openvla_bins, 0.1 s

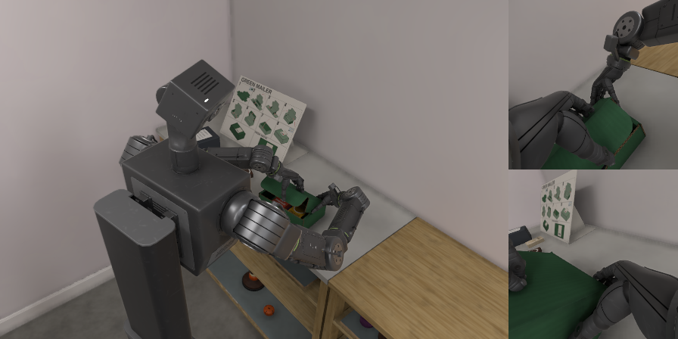R 230 129 1497, -74 45 50, 32 -41 85, 81, tips 12 -11 103, 18 88 105, 3 90 106, -10 90 102, -24 88 86. L 134 87 1424, 13 87 48, -84 35 -41, 67, tips 13 -2 106, 17 -82 106, 3 -82 105, -10 -80 102, -23 -81 89. Base. Camera 1053, 0 -81 -59

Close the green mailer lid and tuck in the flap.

128 128 128 128 128 128 227 128 128 128 128 128 128 128 128 128 128 128 128 128 128 128 128 128 128 128 128 128 194 128 128 128 128 128 128 128 128 128 128 128 128 128 128 128 128 128 128
